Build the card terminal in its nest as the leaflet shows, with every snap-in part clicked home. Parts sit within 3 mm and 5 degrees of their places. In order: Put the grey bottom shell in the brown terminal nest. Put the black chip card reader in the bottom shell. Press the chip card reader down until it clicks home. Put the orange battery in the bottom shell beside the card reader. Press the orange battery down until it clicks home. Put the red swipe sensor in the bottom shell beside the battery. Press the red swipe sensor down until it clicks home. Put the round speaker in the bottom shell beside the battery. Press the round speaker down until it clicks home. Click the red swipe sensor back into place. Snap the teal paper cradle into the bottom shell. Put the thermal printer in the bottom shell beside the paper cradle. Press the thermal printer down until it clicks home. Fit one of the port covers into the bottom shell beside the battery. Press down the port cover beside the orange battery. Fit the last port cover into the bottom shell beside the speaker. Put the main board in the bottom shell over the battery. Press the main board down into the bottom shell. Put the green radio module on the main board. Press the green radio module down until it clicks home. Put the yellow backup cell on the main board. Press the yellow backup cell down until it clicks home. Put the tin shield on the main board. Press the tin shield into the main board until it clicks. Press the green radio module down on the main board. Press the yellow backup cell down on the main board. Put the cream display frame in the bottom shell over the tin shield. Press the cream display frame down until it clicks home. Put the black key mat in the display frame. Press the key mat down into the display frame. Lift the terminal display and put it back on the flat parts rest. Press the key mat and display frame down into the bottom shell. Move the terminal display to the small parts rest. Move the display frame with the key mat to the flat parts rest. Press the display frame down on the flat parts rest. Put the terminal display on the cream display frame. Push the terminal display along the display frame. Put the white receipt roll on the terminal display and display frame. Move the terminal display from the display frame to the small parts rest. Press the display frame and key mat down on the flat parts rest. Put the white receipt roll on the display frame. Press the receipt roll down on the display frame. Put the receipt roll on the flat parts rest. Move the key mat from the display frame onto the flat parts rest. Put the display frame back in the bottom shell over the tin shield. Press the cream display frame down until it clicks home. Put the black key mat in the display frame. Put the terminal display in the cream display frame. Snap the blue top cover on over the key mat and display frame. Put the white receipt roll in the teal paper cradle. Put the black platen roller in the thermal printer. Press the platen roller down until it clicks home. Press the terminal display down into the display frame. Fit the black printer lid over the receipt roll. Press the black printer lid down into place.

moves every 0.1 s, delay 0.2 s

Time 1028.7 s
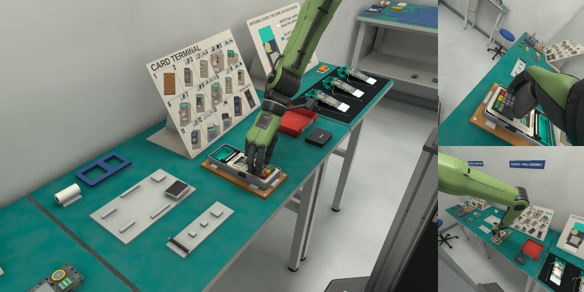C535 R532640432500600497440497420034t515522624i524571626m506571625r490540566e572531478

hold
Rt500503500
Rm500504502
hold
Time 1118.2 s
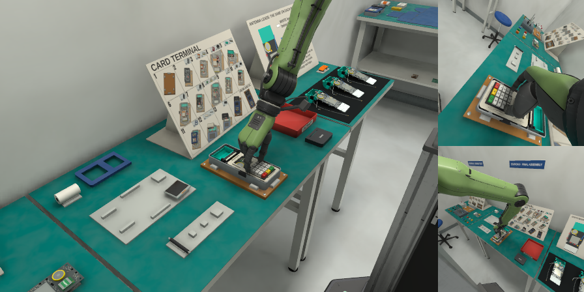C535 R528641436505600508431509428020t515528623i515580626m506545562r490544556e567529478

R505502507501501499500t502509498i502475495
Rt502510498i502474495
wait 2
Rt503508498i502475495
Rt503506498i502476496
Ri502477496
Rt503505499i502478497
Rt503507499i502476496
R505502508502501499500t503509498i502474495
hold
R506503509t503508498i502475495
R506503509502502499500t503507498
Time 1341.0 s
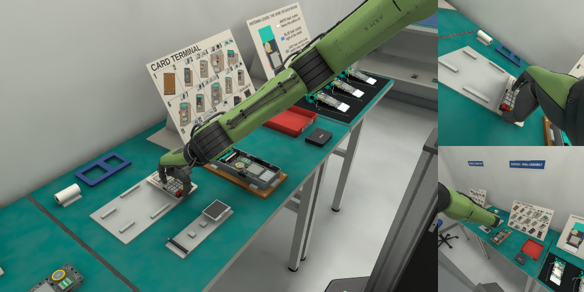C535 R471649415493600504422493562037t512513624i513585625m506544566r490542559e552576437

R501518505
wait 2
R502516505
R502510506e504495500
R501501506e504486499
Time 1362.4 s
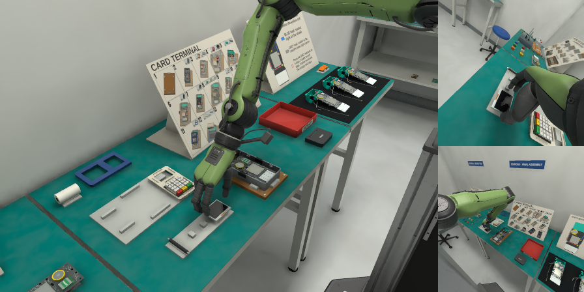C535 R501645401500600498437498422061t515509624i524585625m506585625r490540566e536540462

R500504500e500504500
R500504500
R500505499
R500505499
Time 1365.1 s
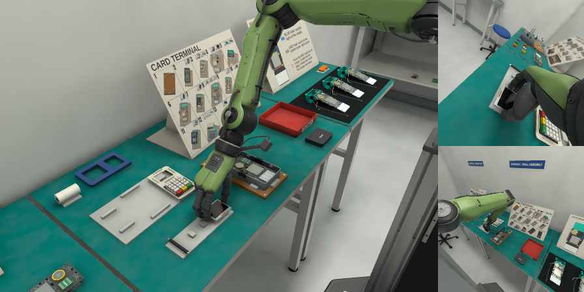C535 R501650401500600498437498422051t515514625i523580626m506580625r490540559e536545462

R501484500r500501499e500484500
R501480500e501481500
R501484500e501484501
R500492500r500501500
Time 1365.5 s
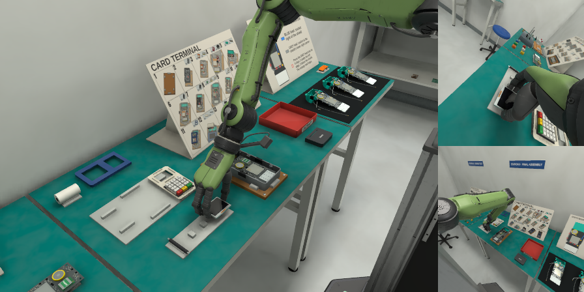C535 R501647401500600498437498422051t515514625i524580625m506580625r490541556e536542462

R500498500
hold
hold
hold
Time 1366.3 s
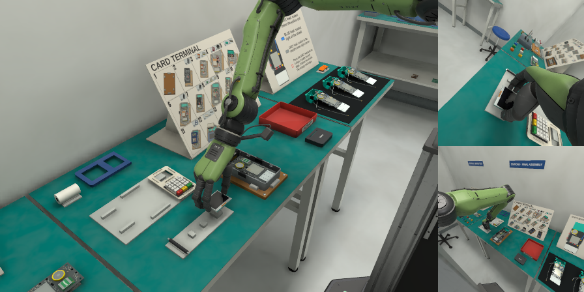C535 R500642402500600498437498422051t515514625i524580625m506580625r490543556e536538462

R463492529
R464488530
R464485531
R465482533
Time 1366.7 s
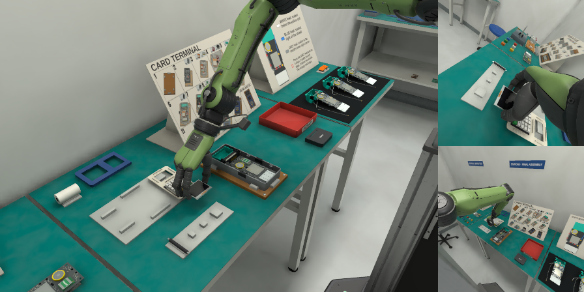C535 R487641412500600498437498422051t515514625i524580625m506580625r490543556e534536461

R467479533
R470477532
R478479525
R485484518
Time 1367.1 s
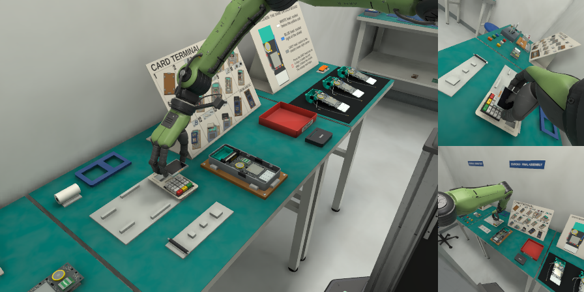C535 R472634425500600498437498422051t515514625i524580625m506580625r490543556e532533458

R492491509
hold
hold
hold
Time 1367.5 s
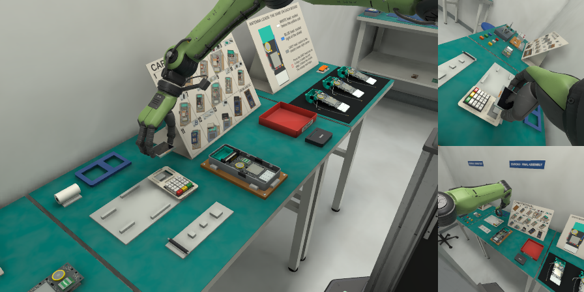C535 R465627433500600498437498422051t515514625i524580625m506580625r490543556e531532457

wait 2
R500505500e500505500
R500513500e500513500
R500521500e501521501
R500526500e501524501
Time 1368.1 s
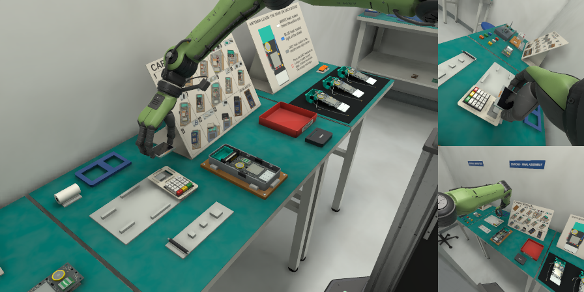C535 R465628433500600498437498422051t515514625i524580625m506580625r490543556e531533457

R499528500e501525502
R499527500e501525501
R499523500e500523500
R499516499e499519499
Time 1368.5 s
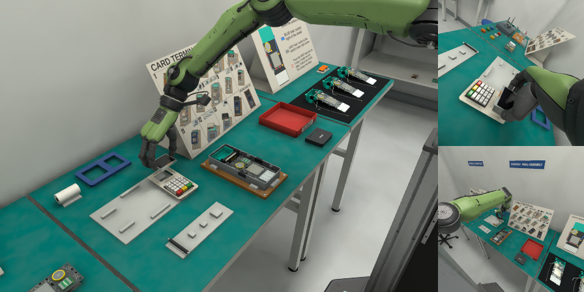C535 R465639433499600499437498423051t515514625i524580625m506580625r490543556e531542457

hold
R500501500
hold
hold
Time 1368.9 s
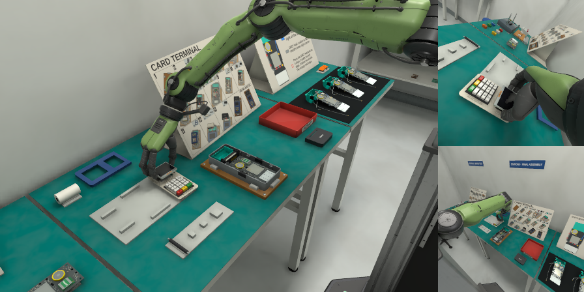C535 R464644433500600498437498422051t515514625i524580625m506580625r490543556e531550457

hold
hold
R500501500
R500502500
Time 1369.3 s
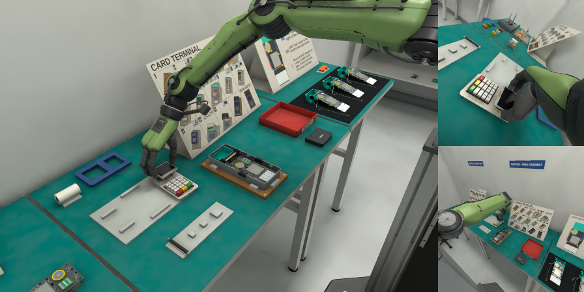C535 R465644433500600498437498422051t515514625i524580625m506580625r490543556e531550457

R500502499
R499503499
R500504500
R500504500
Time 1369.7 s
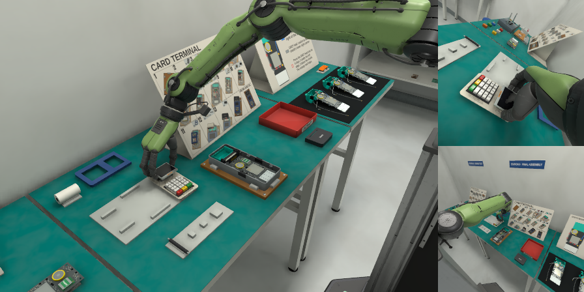C535 R465645433500600498437498422051t515514625i524580625m506580625r490543556e531550457

R500504500
R500504500
R501504500
hold
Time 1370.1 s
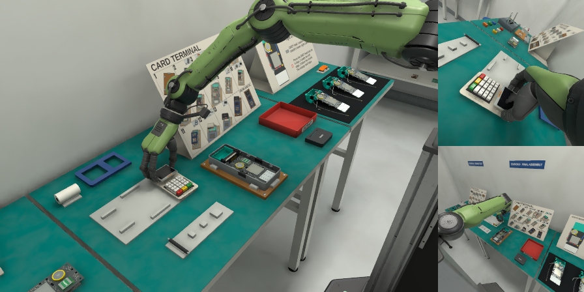C535 R465647433500600498437498422051t515514625i524580625m506580625r490543556e531552457

R500501499
R500501500
hold
R500500500
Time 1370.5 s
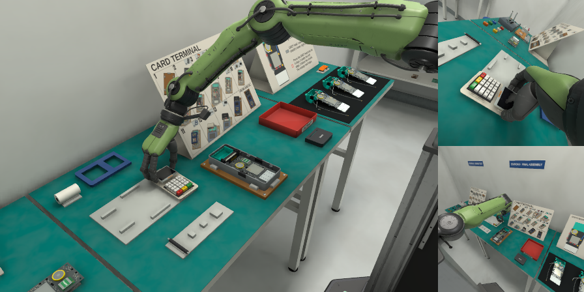C535 R465648433500600498437498422051t515514625i524580625m506580625r490543556e531553457

hold
hold
Rt501507500i500497500m500497500
Rt500501500i500499500m500499500
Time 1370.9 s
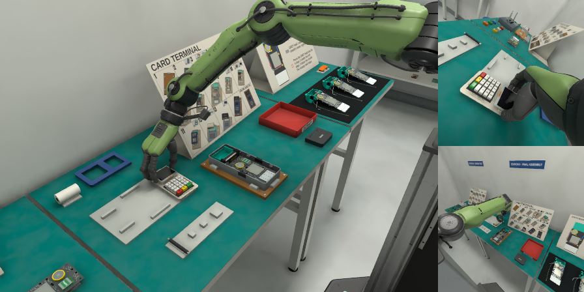C535 R465648433499600498437498422051t515514625i524580625m506580625r490543556e531553457

Rt500499500i500501500m500501500
Rt500498500i500503500m500503500
Rt500497500i500504500m500504500
Rt500495500i500505500m500506500r500499502
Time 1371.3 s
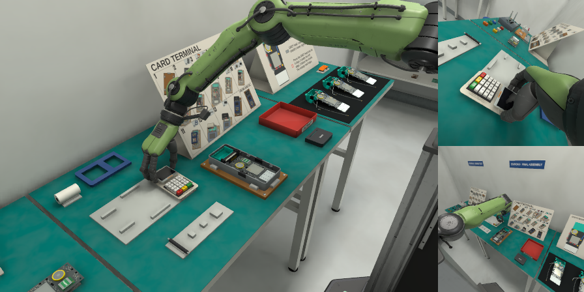C535 R465648433499600498437498422054t515512625i524581625m506581625r490543556e531553457

Rt500496500i500503500m500506500r500499505
Rr500499505
Rm500501500r500499506
Rm500499500r500499505
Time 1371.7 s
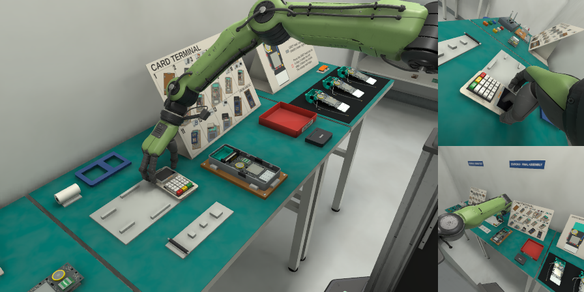C535 R465648433500600498437498422064t515507625i524586625m506587625r490542560e531553457

hold
Rt500501500
hold
Rr500500501
hold
R500498500
R500491500e500492500
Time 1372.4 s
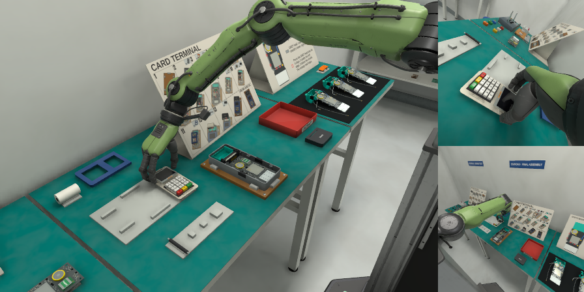C535 R465648433500600498437498422064t515507625i524586625m506587625r490541566e531553457

R501483500e500483500
R501477499e500477501
R502478499e501478501
R501484500e501484501
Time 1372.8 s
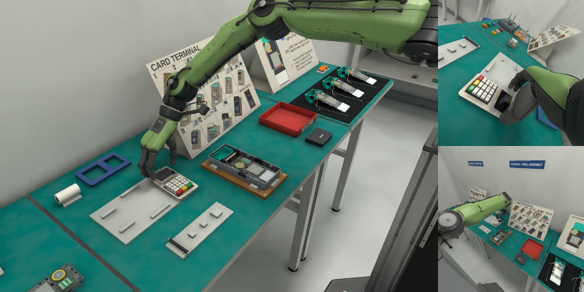C535 R464643433500600498437498422064t515507625i524586625m506587625r490541566e531550457

hold
R500499500
hold
hold
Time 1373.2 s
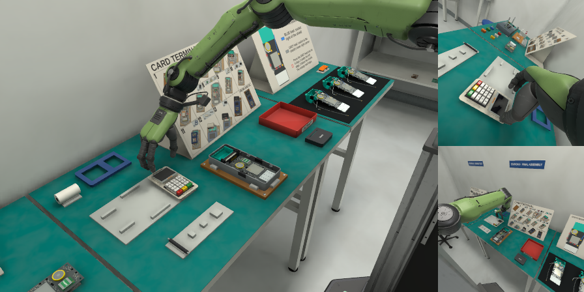C535 R465638433500600498437498422064t515507625i524586625m506587625r490541566e531543457

hold
Ri500501500
Rt519511501i500511499m500505501r500499502
Rt544532493i501529492m500521500r500498518
Rt553555476i502541484m499541495r496527548
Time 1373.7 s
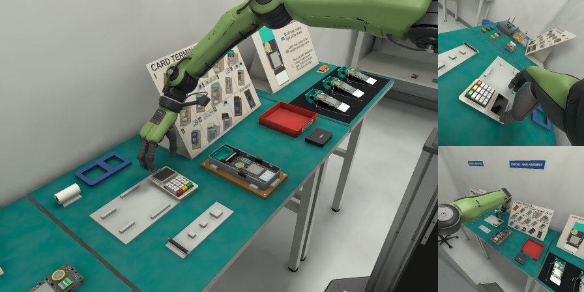C535 R465638433500600498437498422064t516508625i524587625m506587625r490541566e531544457

Rt532569459i502537480m498554480r493580544
Rt496566456i501523485m498541478r493597512
Rt484541471i500510491r497572481
Rt487518487i500505495m500506494
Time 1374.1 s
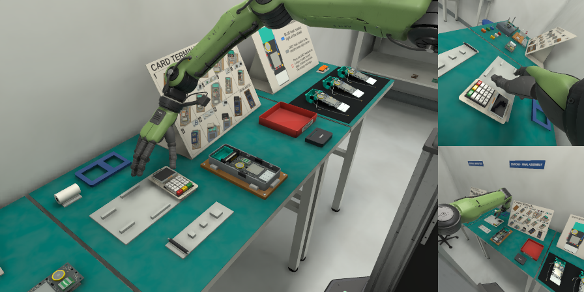C535 R465638433500600498437498422047t575574594i526633607m505640614r484594622e531544457

Rt499498502i496490509m500491507r500506495
Rt497484511i491460524m499454522r500479513
Rt487470514i491428525m500409504r504426515
Rt474460507i496429512m502410464r507405478
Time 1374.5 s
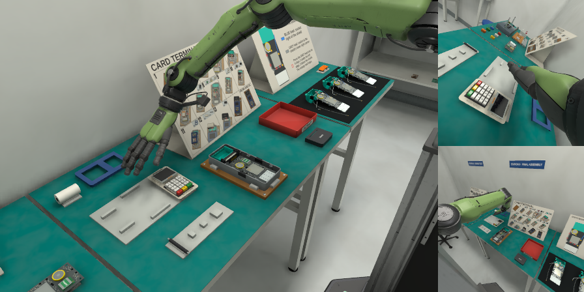C535 R465638433500600498437498422023t560600577i524633608m504644611r483640602e531543457

Rt469459495i500450499m503447449r506432451
Rt478474493i501478496r503475458
Rt487486495i501492498r501497483
Ri501495499r500499494
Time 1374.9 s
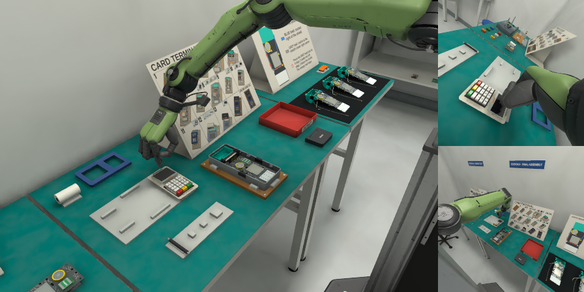C535 R465638433500600498437498422000t530554585i517552626m506545580r490541577e531544457

R500500499t498498498i500498500r500500496
R501500494t499498499i500499500
R503501489
R504501487501499499500
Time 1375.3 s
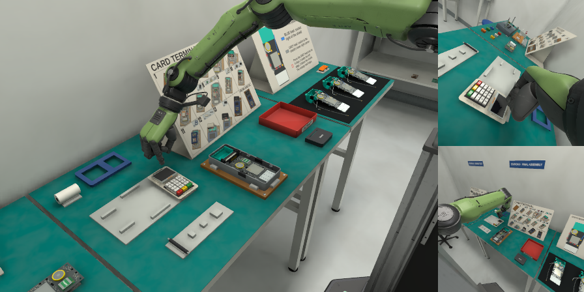C535 R465638433500600498437498422000t522545581i517548625m506544575r490540567e531544457

R504502487
R502501492
hold
R500499500
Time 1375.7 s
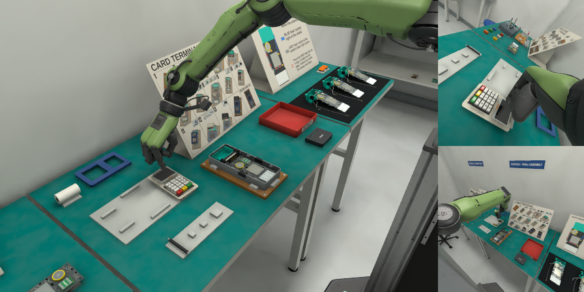C535 R466639428501600499438500422000t521544581i518548625m506544575r490540566e530542456

hold
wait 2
R500503500
R500509500e500509500
R500515500e500515500
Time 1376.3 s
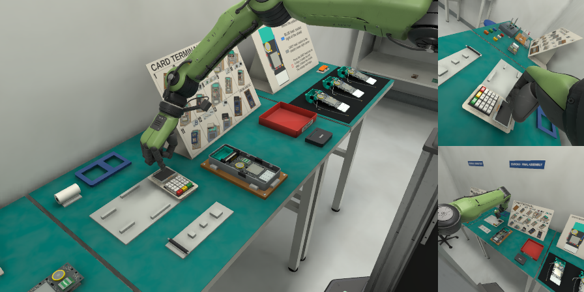C535 R466639427501600499438500422000t521544581i518548625m506544575r490540566e530542455

R500516499e500515500
R500510499
hold
hold
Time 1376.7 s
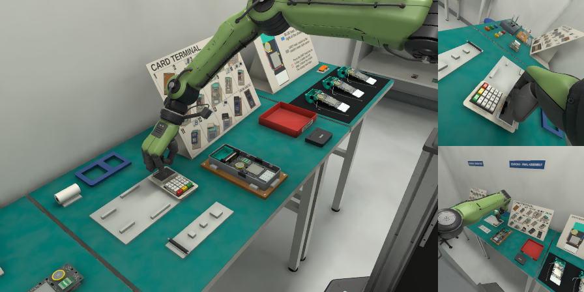C535 R466645427501600499438500422000t521544581i518548625m506544575r490540566e530547456

hold
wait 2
R500501500
R500501500
R500502500
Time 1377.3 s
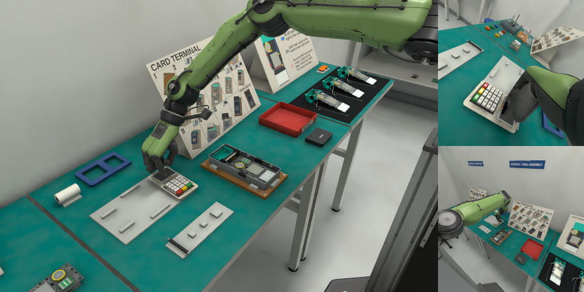C535 R466645427501600499438499422000t521544581i518548625m506544575r490540566e530548456

R500503500
R500504500e500504500
R500504500
R500504500
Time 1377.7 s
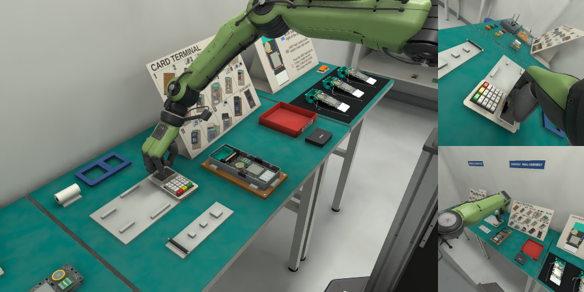C535 R466646427501600499438499422000t521544581i518548625m506544575r490540566e530549456

R501500500e500498501
hold
Ri499501500
hold
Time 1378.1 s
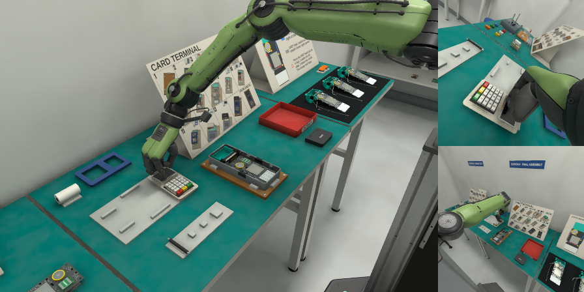C535 R466646427500600499438499422000t521544581i518547624m506544575r490540566e530550455

hold
Ri500502501
R500501500i499503501
R500502500i500501501
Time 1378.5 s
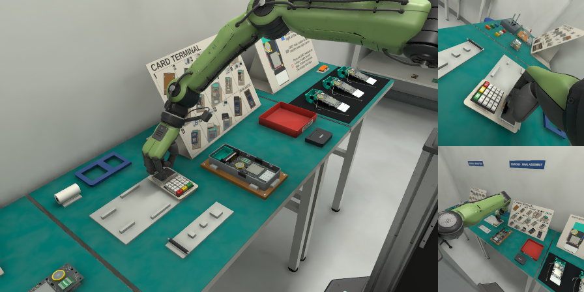C535 R466646427501600499438499422000t521544581i517548624m506544575r490540566e530549456

hold
hold
Ri500499500
hold
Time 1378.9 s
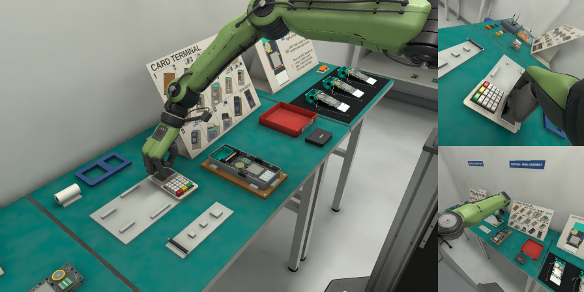C535 R466646427500600499438499422000t521544581i517547624m506544575r490540566e530550455

Ri500501500
Ri499502501
R501502500
hold
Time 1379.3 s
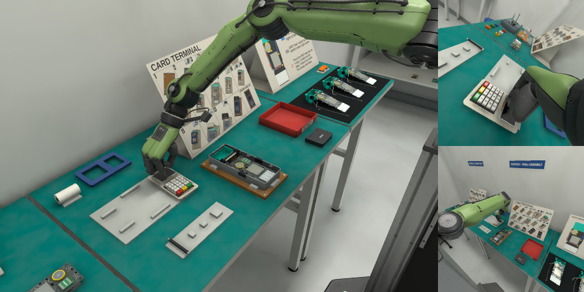C535 R466647427501600499438499422000t521544580i518546624m506544575r490540566e530550455

Ri499503501
Ri499502501
hold
Ri499503501
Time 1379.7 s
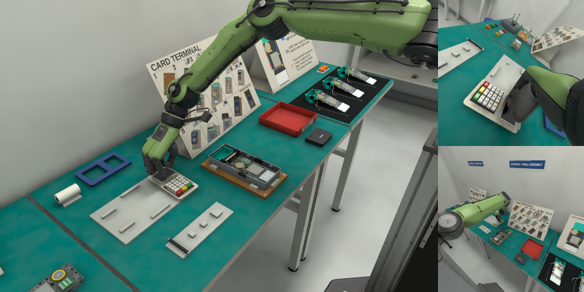C535 R466647427500600499438499422000t521544580i517547624m506544575r490540566e530550456

hold
R500503501
Ri499504501
R500504500
hold
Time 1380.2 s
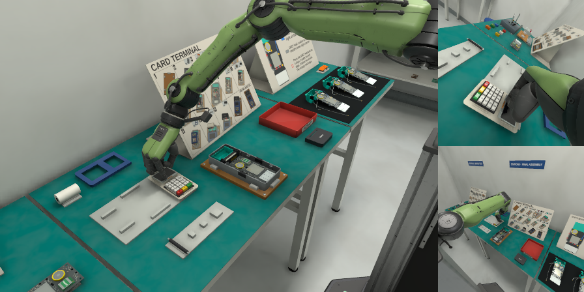C535 R466647427500600499438499422000t521544580i517546624m506544575r490540566e530550455

R501504501
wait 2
Ri499506502
hold
R501505501i499507502
R501506501i498508502
hold
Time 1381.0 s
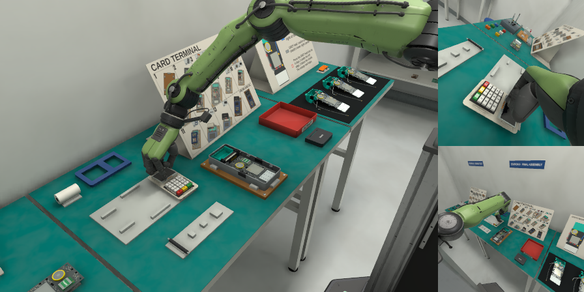C535 R466647427500600499438499422000t521544580i518546624m506544575r490540566e530551455

Ri498508502
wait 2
Ri498509503
R502507501
hold
R502508501i498511503
Ri498512503
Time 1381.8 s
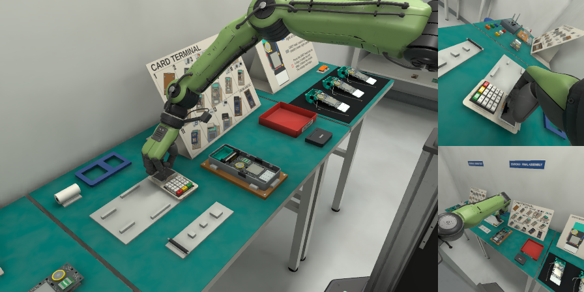C535 R466647427500600499438499422000t521544580i518545624m506544575r490540566e530551455

hold
Ri498511503
Ri498512503
hold
R502505501
R502502501i498513504
R501501501
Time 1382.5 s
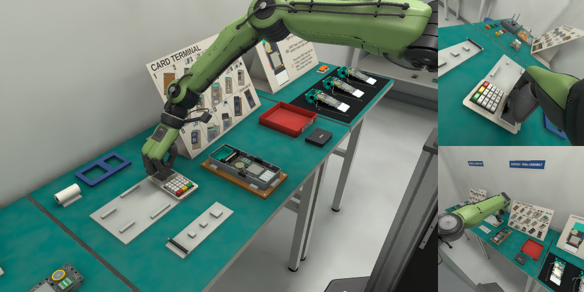C535 R466647427500600499438499422000t521544580i518545623m506544575r490540566e529551455

Ri498512503
hold
Ri499503501
Ri499500500
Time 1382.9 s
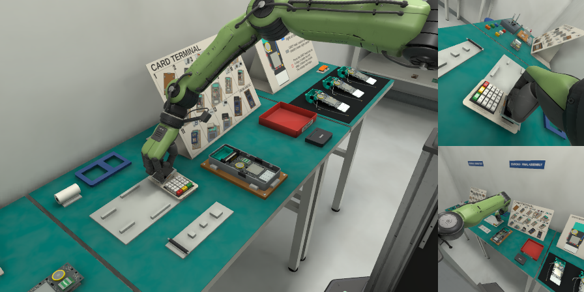C535 R466647427501600499438499422000t521544580i516556627m506544575r490540566e530550455

Ri500499500
Ri500498499
Ri500497499
Ri500495499
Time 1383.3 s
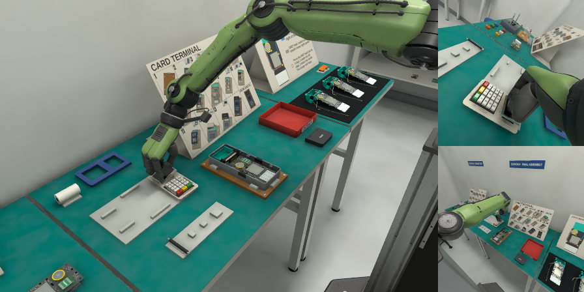C535 R466647427500600499438499422000t521544580i516556627m506544575r490540566e530550455

hold
Ri501493498
Ri501495499
Ri501495499
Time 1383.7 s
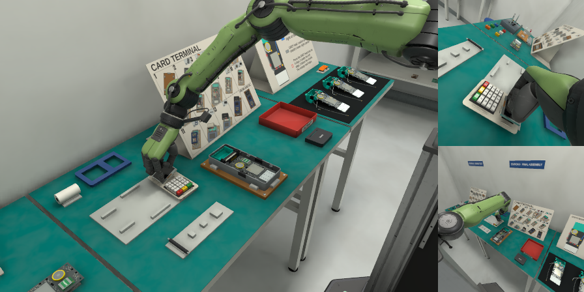C535 R466647427500600499438499422000t521544580i516554626m506544575r490540566e530550455

R501499500
R501499500
Ri500499500
hold
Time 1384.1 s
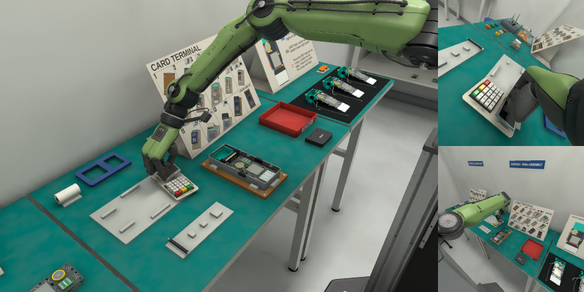C535 R466647427501600499438499422000t521544580i517548625m506544575r490540566e530550455

hold
Ri500499500
hold
hold
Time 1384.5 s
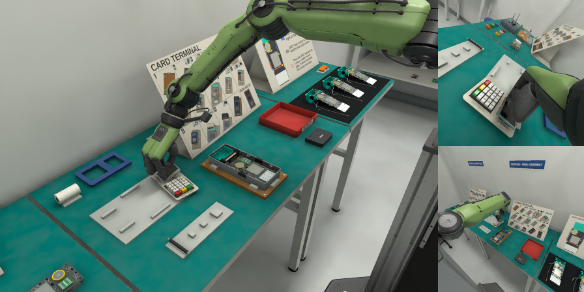C535 R466647427501600499438499422000t521544580i517549625m506544575r490540566e530550456

hold
hold
hold
hold
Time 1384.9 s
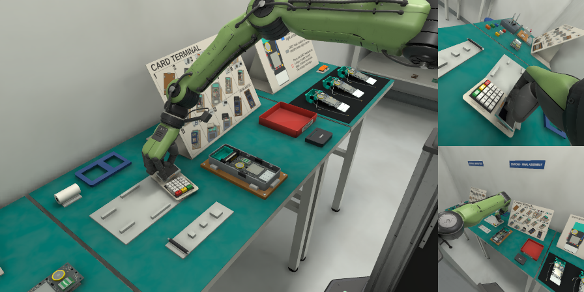C535 R466647427501600499438499422000t521544580i517547624m506544575r490540566e530550456

hold
hold
Ri499501500
hold
Ri499502501
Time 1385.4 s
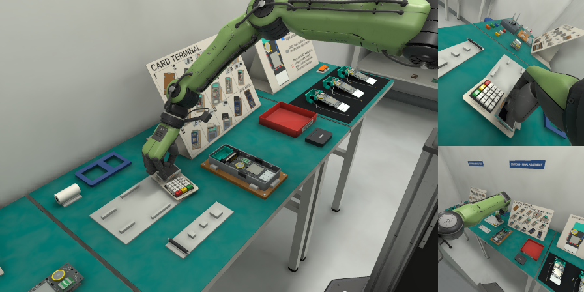C535 R466647427501600499438499422000t521544580i517547624m506544575r490540566e530550456

hold
hold
hold
hold
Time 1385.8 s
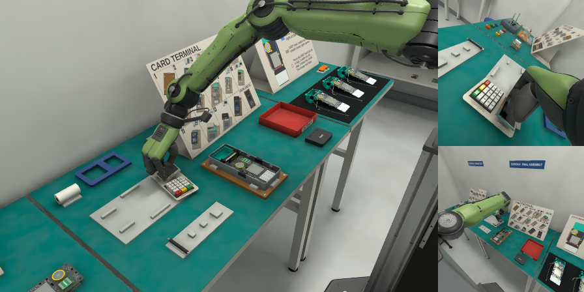C535 R466647427501600499438499422000t521544580i517548625m506544575r490540566e530550456

Ri500499500
hold
hold
hold
